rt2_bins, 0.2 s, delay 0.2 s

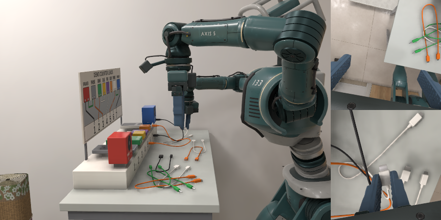R 381 -416 76, 9 -18 -98, -88 -48 1, 16. L 362 319 244, 0 0 -100, 0 -100 0, 110. Base. Camera 311 1211 392, 10 -99 -14, -100 -9 -3

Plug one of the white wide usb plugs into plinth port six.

0 146 139 131 128 129 174 255 128 128 128 128 128 128 0 128 128 128
